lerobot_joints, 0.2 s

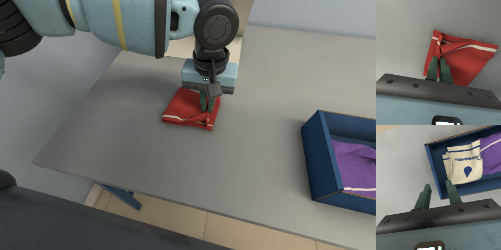R joints 139 80 -81 103 -83 110 -156, 446 -486 138, 1 1 -100, 0 100 1, 35. L joints 138 19 -102 93 102 -79 73, 528 41 24, -1 -5 -100, -1 100 -5, 7. Torso joints 255. Base. Head 14 55. Camera 229 18 363, 56 14 -82, 24 -97 0
{"right_j1.pos": 138.9, "right_j2.pos": 80.5, "right_j3.pos": -80.7, "right_j4.pos": 102.6, "right_j5.pos": -82.5, "right_j6.pos": 110.2, "right_j7.pos": -156.4, "right_grip.pos": 32, "left_j1.pos": 138.0, "left_j2.pos": 18.8, "left_j3.pos": -101.8, "left_j4.pos": 93.0, "left_j5.pos": 102.1, "left_j6.pos": -79.2, "left_j7.pos": 72.5, "left_grip.pos": 6, "t1.pos": 254.5, "forward.pos": 0.0, "left.pos": 0.0, "turn_left.pos": 0.0, "pan.pos": 14.1, "tilt.pos": 55.1}

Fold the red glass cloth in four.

{"right_j1.pos": 138.9, "right_j2.pos": 80.5, "right_j3.pos": -80.7, "right_j4.pos": 102.6, "right_j5.pos": -82.5, "right_j6.pos": 110.2, "right_j7.pos": -156.4, "right_grip.pos": 32, "left_j1.pos": 138.0, "left_j2.pos": 19.2, "left_j3.pos": -101.8, "left_j4.pos": 93.3, "left_j5.pos": 102.0, "left_j6.pos": -79.3, "left_j7.pos": 72.4, "left_grip.pos": 8, "t1.pos": 254.5, "forward.pos": 0.0, "left.pos": -0.1, "turn_left.pos": 0.0, "pan.pos": 14.1, "tilt.pos": 55.1}
